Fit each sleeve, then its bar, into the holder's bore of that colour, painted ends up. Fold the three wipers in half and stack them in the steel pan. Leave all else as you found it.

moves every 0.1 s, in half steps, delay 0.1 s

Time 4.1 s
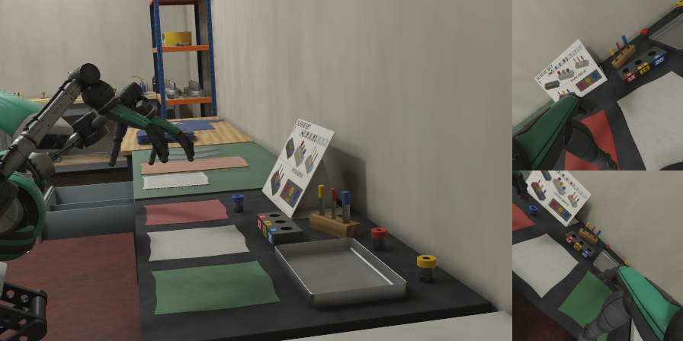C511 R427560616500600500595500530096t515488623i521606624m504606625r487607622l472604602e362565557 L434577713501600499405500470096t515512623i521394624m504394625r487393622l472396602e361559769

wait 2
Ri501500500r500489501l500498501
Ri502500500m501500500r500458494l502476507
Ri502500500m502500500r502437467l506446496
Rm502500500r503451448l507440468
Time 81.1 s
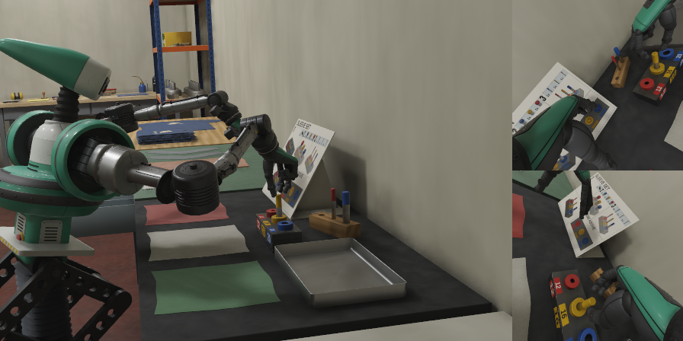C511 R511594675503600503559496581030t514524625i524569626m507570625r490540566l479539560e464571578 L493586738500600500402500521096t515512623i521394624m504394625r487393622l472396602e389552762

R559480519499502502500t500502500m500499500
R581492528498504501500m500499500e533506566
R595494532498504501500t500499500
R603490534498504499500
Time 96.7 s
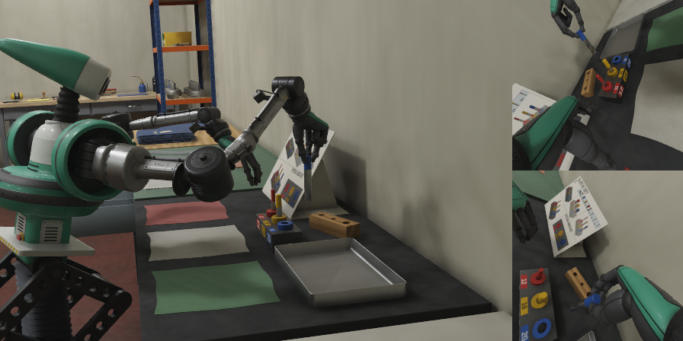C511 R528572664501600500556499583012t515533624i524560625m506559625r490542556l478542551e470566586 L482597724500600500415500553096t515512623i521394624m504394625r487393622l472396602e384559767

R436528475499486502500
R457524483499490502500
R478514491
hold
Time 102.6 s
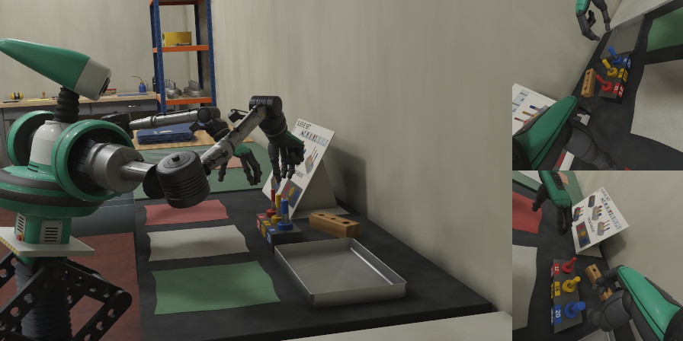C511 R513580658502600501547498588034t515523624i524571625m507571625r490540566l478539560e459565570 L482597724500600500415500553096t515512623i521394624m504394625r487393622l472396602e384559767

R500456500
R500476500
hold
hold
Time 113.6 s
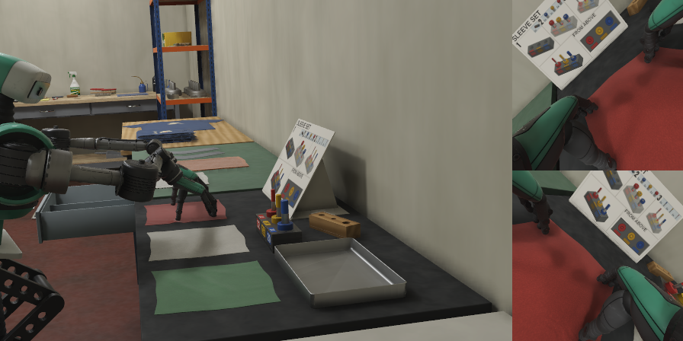C511 R446627742502600501596497529094t515492624i521600626m504601625r487603622l473598606e421580648 L437628791503600501400503494095t515509624i521399626m504398625r488398622l473402606e328571782

Ri500502499 L500508500
Rt500496499m500499500r500498500l499497501 L500510500t500496502m500502500r500502500l500503501
Rt500504500i500499499m500495500r500495500l499494503 Lt500492501i500503500m500505500r500505500l500506503
Rt500505500i500500499r500495500l500495502 Lm500506500l500505502
Rt500505500i500501499m500495500r500495500l500495501 Li500504500r500505500l499505501
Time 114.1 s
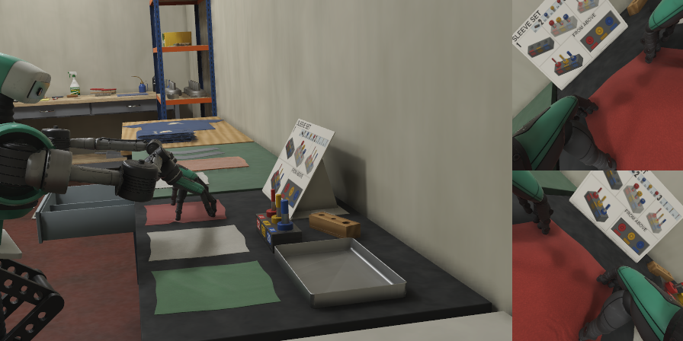C511 R445627742502600501596498529091t515493624i521598626m504600625r487599621l472592608e421580648 L437628791503600501400503494093t515508624i521400626m504399625r488401622l473408608e328571782

Rt500507500m500495500r500495500l500496501 Lt500492501i500504500m500506501r500505500l500505501
Rt500509501m500495500r500495500l500493501 Lt500492501i500504500m500506501r500505500l500507501
R500510500t500504501i501505498m500495500r500495500l500494500 Lt500492501i500504500r500505500l500506500
Rm500495500r500495500 L499510502t500492501i500504500r500505500
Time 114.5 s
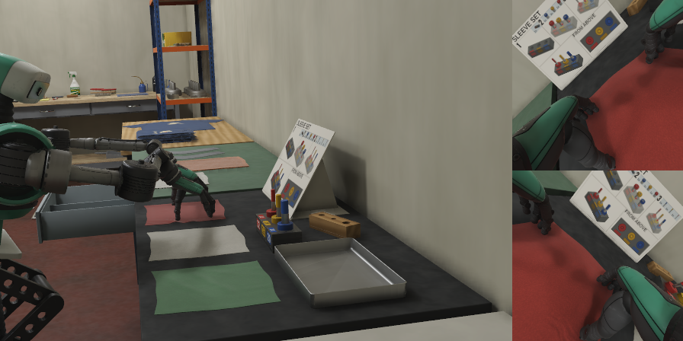C511 R445627742503600501596497529087t515494624i520598626m504595625r487592621l473584609e420580648 L436628791503600501400503494086t514505624i521406626m504402625r488408622l473417609e328571782

Rm500495501r500495500l500496500 Lt501497501i500504500r500505500l500504500
Rm500495501r500495500l500495500 Li500504500r500505500l500505500
Rm500495500r500495500l500495500 Li500504500r500505500l500505500
Rm500495500r500495500l500496500 Lt500497501i500504500m501500500r500505500l500505500
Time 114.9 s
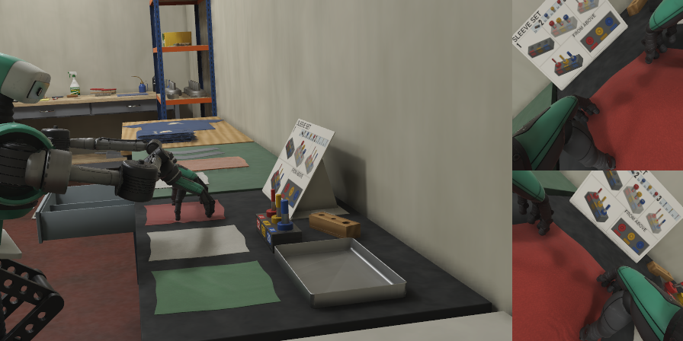C511 R445627742503600501596497529087t515494624i521599626m504593625r487586621l473579609e420580648 L437628791503600501400503494084t515505624i521410626m504402625r488414622l473422609e328571782

Rr500495500l500495500 Lt500498501i500504500r500505500l500505500
Rm500495500r500495500l500495500 Li500504500r500505500l500505500
Rr500495500l500495500 Lt500499500i500504500r500505500l500505500
Rr500495500l500495500 Li500504500r500505500l500505500
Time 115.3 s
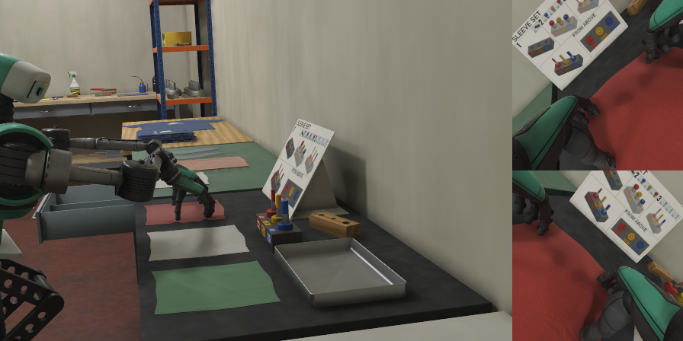C511 R445627742503600501596497529087t515494624i521599626m504592625r487579621l472572609e421580648 L437628791503600501400503494082t515505624i521414626m504402625r488421622l473429609e328571782

Rr500495500l500495500 Li500504500r500505500l500505500
Rr500495500l500495500 Lr500505500l500505500
Rr500495500l500495500 Lt500499500i500504500r500505500l500505500
Rr500495500l500495500 Li500505500r500505500l500505500
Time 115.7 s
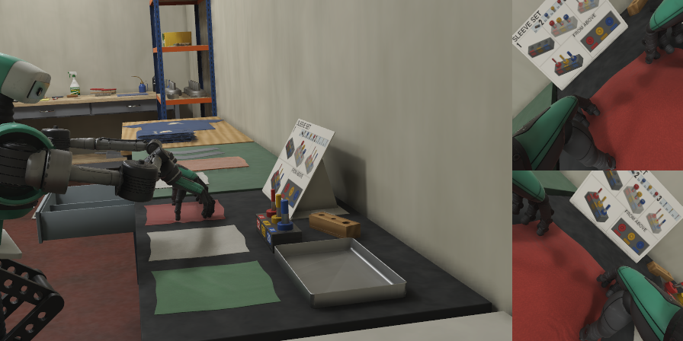C511 R445627742503600501596497529087t515494624i521599626m504592625r488574621l472566609e421580648 L437628791503600501400503494082t515506624i521415626m504402625r488427622l472434609e328571782

Rr500495500l500495500 Lr500505500l500505500
Rt500503501r500495500l500495500 Lr500505500l500505500
Rt501516502i500499500m500496500r500523500l500530499 Lr500505500l500505500
Rt501532501i499490502m500492500l500533498 Lm499500500r500505500l500505500
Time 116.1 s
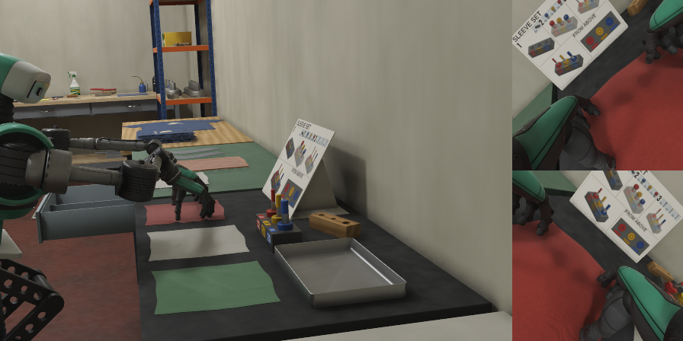C511 R445627742503600501596497529086t515494624i521599626m504591625r488568622l472561610e421580648 L437628791503600501400503494082t515506624i521415626m505403625r488433622l472441609e328571782

Rt503548496i499482502m500489499 Lt500497501i500499500r500501500l500503501
Rt503546495i500483502m500490499r500505499 Lt501484502i500506500m500504500r500479500l499472501
Rt504538492i500485499m500491499r500497500l501500500 Lt502468500i500515498m500509500l500468500
Rt503524489i500480494m500483498r500491500l500495500 Lt503453496i499522497m500513500
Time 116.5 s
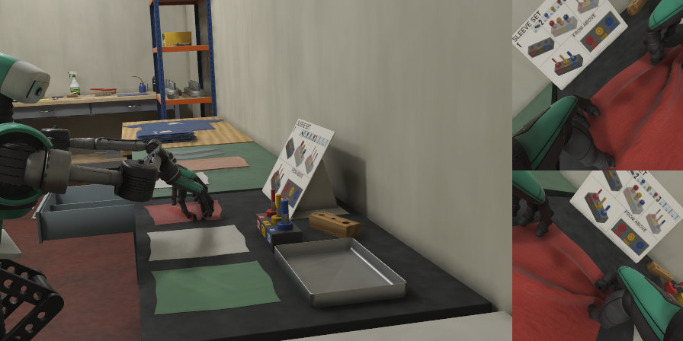C511 R445627742503600502596497529030t516537622i521583629m504580624r487592621l473590609e420580648 L436627791503600501400503494078t515503624i521417626m504404625r488424622l470428612e328571782

Rt501513493i500480494m500484498r500486500l499489500 Lt503453493i499520496m500512499r500498499l502494498
Rt500508496i499479494m500487498r500485500l499486500 Lt503458490i500514497m500512499r500506500l501506499
Rt500508497i499481494m500486498r500484500l500486500 Lt503467486i500518495m500519497r500512500l500512499
Rr500486500l500487500 Lt501484492i500516496m500518498r500515500l500514499
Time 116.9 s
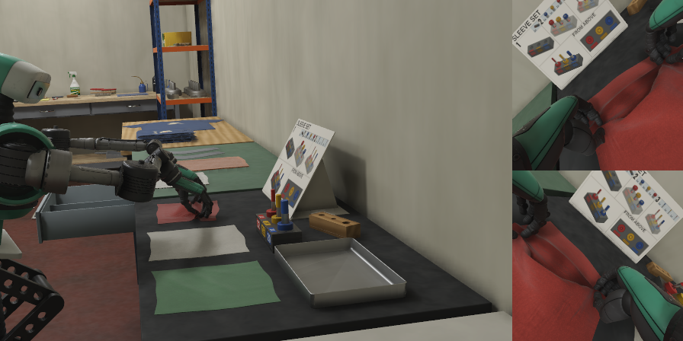C511 R446628742504600502596496529000t518554614i521570624m504562622r487575622l472576609e421580648 L437628791503600501400503494011t517456618i520441622m504419624r488420622l473419610e328571782

Rt501508497i500484496m500489498r500489500l500490500 Lt501488494i499516495m501515498r500515500l500514500
Rt501510496l500494500 Lt502487494i499518494m500510499r500512500l500512500
Rt501511494i500484495m501488496r500496500l500496500 Lt502485493i499520493m500507499r500509500l500509500
Rt501512494i500483495m501488496r500496500l500496500 Lt503484492i500521492m500506499r500507500l500506500
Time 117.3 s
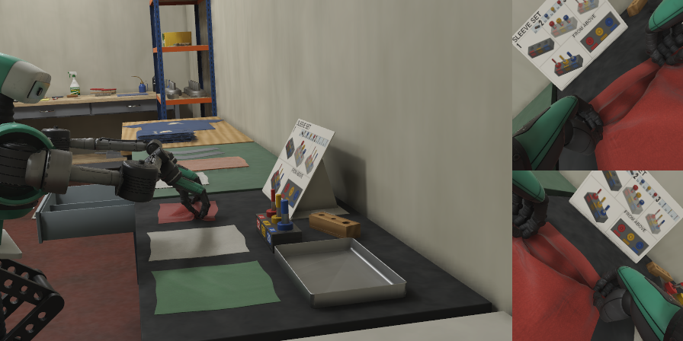C511 R446628742504600502596496529000t518553616i521566624m503559624r487562622l472564609e421580648 L437628791504600501400504494000t516454618i520443624m504437622r488437622l472436609e328571782

Rt501513493i500482494m501487496 Lt503482491i501522492m500505499r500505500l500505500
Rr500497500l500497500 Lt504481490i502523491m500506499r500505500l500504500
Rt501514492i499481493m501486495r500498500 Lt504482490i501524490r500504500l500504500
Rt501515492r500498500 Lt503481490i500524490m500505499r500504500l500504500
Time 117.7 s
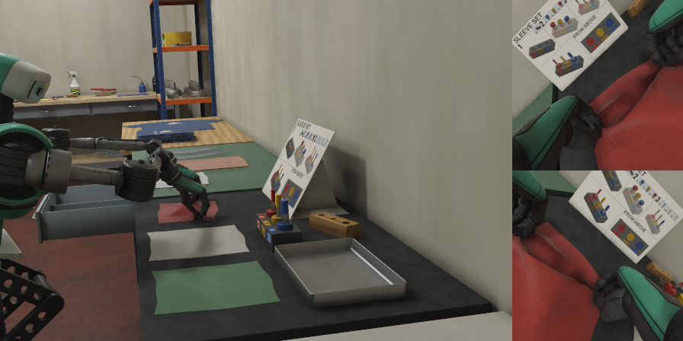C511 R446627742504600501595496529000t519553616i521566625m504559625r487558622l472560609e421580648 L437627791504600501400504494000t516452618i520446625m504443622r488445622l472442609e328571782

Rl501499500 Lt503480490i499524490r500503500l500504500
Ri499480493m501486494r500499500l501499500 Lt503479489i498525489m501504499r500503500l500503500
Rt501515491r500499500l500499500 Lt503478488i497526488m501505499r500503500l500503500
Rl500499500 Lr500503500l501503500
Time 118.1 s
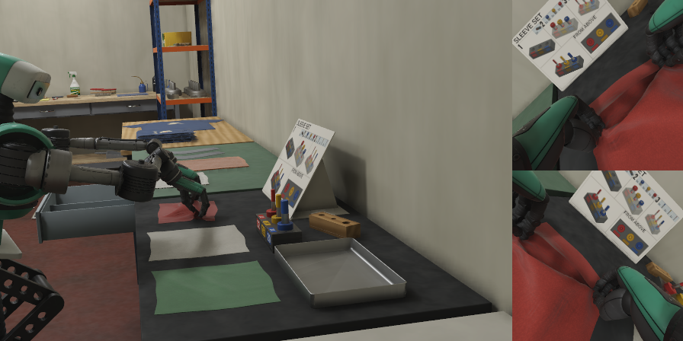C511 R446627742504600501595496529000t519554616i521567625m504558626r487557622l473559609e421580648 L437627791504600501400504494000t515452619i521447626m504445622r488449622l472447609e328571782

Lt505477487i497527487m500506499r500503500
Ri499479493m500485494 Ll500502500
Lm500507498r500502500
Rt501516491r500499500l500499500 Lt506476487l500502500
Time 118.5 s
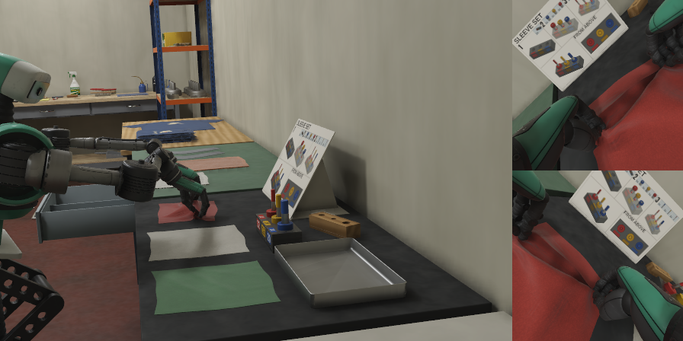C511 R446627742504600501595496529000t519554617i521566625m504557626r487556622l473558609e421580648 L437627791504600501400504494000t514452619i522449626m504446623r488452622l472450609e328571782

Ri500479493 Lt506476486i496526487
R498508499t501517490i500478492m501494497r500498500l500498500 L495516503
R498504499i499477492m501494498r500498500l500498500 L495512503t506475486
R498500501t500517490 L495506503m501507497
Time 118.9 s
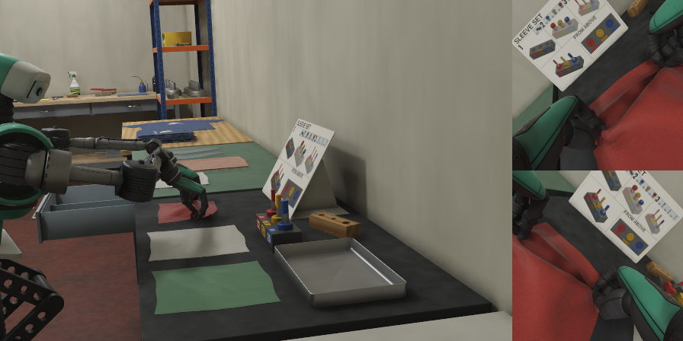C511 R446627742504600502596496529000t520555617i521566625m504547622r487554622l472556609e421580648 L437627791504600501400504494000t514451620i522450626m504446623r488453622l472451609e328571782

R498494501 L497502503t506475485
R498488499i500476491m500495497r500499500l500499500 L497496503m500508497
R500482500t501518489 L497488503t507475485
R500474500r500499500 L498478501
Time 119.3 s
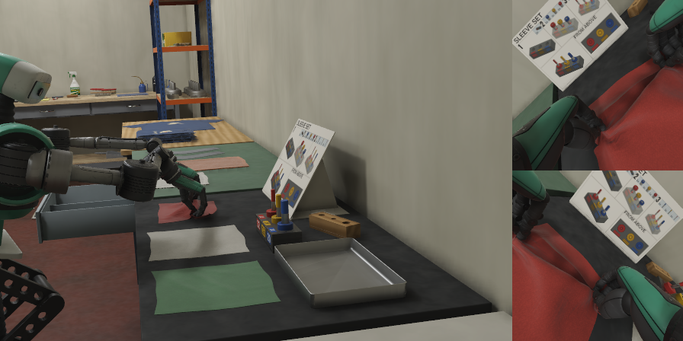C511 R445626742503600501596497529000t519555617i522567626m504545622r487553622l472555609e421580648 L437626791503600501400503494000t512450619i521454624m504446624r488453622l473451609e328570782

R500466500i498475491m501497499r500499500l500499500 L500466500i497519489
R500458500 L500460500
R500454500 L498454499
R500456500t500518488m500497498r500499500 L498456499
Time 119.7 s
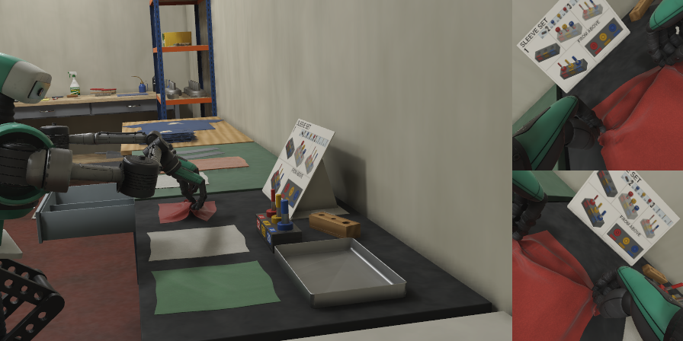C511 R445619742503600501596497529000t520555617i522567626m505544621r487552622l472554609e421577648 L436619791503600501400503494000t512449619i521455624m503446624r488453622l473451609e327568782

R500468500 L500468500i498515491r500496500l500496500
R500480500e502484501 L500480500
Lt507480489i498513493m501507497
Lt505488494i500509496m501505498
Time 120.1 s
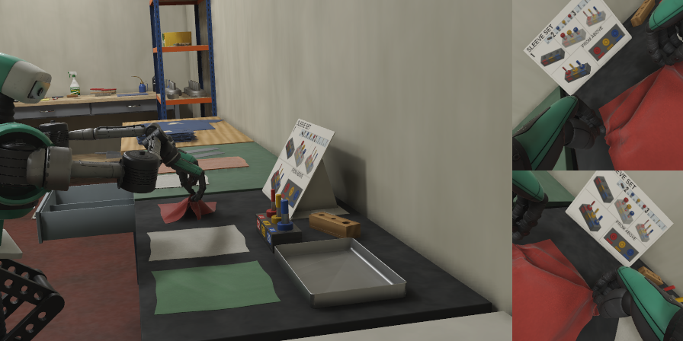C511 R445613742503600501596497529000t520555617i522567626m505543621r487551622l472554609e422574649 L436613791503600501400503494000t512449619i521455623m503446624r488450622l473448609e327566783

Lt503496498i500504499m501502500
Lt501504501i499499501m501500500
Lt500510503i498495502m500499501
Lt500509503
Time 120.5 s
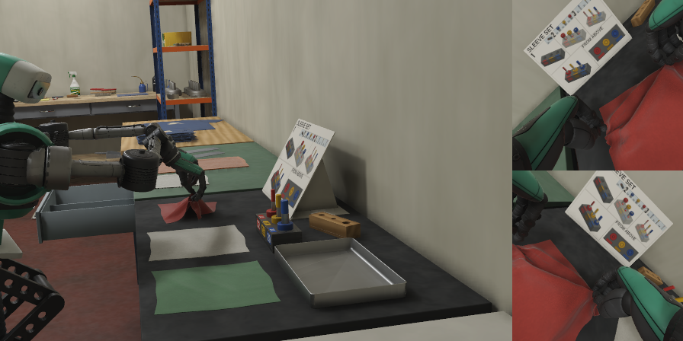C511 R445613742503600501596497529000t520555617i522567626m505543621r487551622l472554609e422573648 L436613791503600501400503494000t513451619i523453625m504445625r488449622l472448609e327566783

hold
L501500498t501508502i501497501m500499500r500499500l500499500
R501504498 L501504498t501514503i503490503m500493501r499492501l499492501
R499508496 L501506496t501524503i502480504m500487500r499480501l497482501
R499512496 L502510494t501524501i501476502m500487499r500477500l500478500
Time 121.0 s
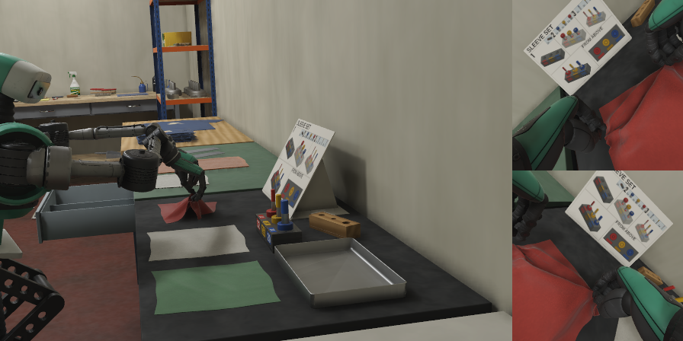C511 R445613742503600501596497529000t520555617i522567626m505543621r487551622l472554609e422573648 L436613791503600500400503494000t512459621i523450626m503442626r487447622l472445610e327566783

R499512496 L504512495t501517501i499480500m500486500r501485499l501484499
R501514496 L504514495i499486499m500491500r501492499l501491499
R502514494 L502512494i498494498l501496499
R502514494 L502512494t501500500
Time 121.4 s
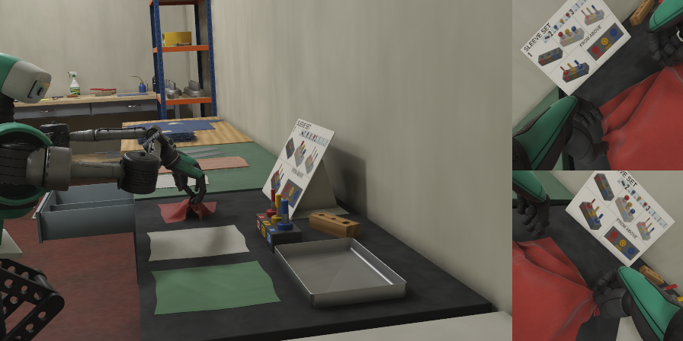C511 R445615741503600501596497529000t520555617i522567626m505543621r487551622l472554609e422575648 L437616790503600500400503494043t513483623i524425628m503425626r488425622l472423610e328567782

R499514496 L502512494
R499514496 L502512494i499500499
R499514496 L502512494t501500501
R501512496 L502510494
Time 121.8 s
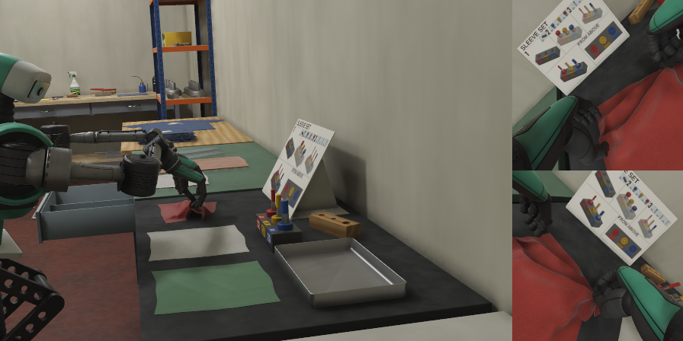C511 R446618741503600501596497529000t520555617i522567626m505543621r487551622l472554609e422576647 L437618789503600501400503494044t514483623i522423626m503424625r488423622l472421609e328568782

R501508498 L504508495
R501504498
hold
hold
